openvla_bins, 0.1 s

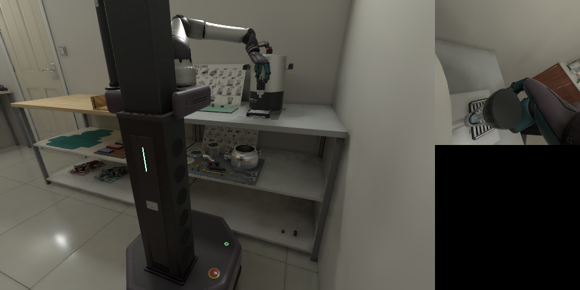R 225 -334 1034, 1 93 37, 43 33 -84, 42, tips 14 19 124, 24 75 126, 6 75 125, -10 41 57, -22 41 52. Base. Camera 1044, -2 -93 -37

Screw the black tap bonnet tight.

128 128 128 127 89 113 116 128 128 128 128 128 128 128 128 128 128 128 128 128 128 129 128 128 128
